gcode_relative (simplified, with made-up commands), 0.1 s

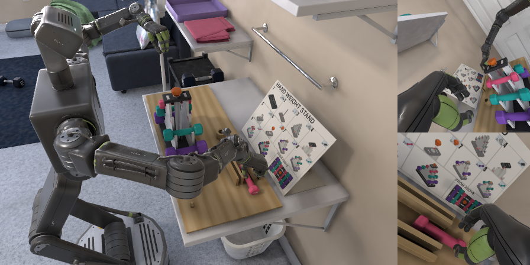R 607 -218 89, 0 0 -100, 100 -2 0, 32, tips 15 23 124, 23 70 126, 6 71 126, -10 40 66, -21 39 60. L 400 376 359, 21 -42 -88, -40 79 -47, 26, tips 14 -26 124, 23 -67 125, 6 -68 125, -10 -41 65, -22 -39 59. Base. Camera 194 -867 953, 22 72 -66, 96 -30 -1

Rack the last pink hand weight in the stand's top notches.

T1 G91 G1 X0.1 Y-0.7 Z-12.7 A0.0 B0.0 C0.0 S32.2
T2 G91 G1 X0.0 Y0.0 Z0.0 A0.0 B0.0 C0.0 S25.7
